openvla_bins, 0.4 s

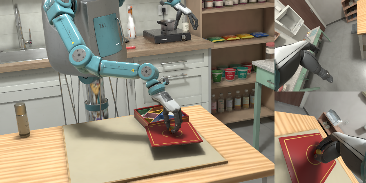R 129 134 1363, 6 95 30, 59 21 -78, 17, tips 15 29 124, 23 61 125, 6 61 125. L 270 -360 2071, 6 95 31, -87 -10 48, 96, tips 15 12 123, 21 -106 124, 4 -106 125. Base. Camera 641, -6 -95 -31

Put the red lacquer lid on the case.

117 84 190 128 112 124 5 128 128 128 128 128 128 128 128 128 128 128 128 128 128 128 255 128 128 128 128 128 128 128 128 128 128 128 128
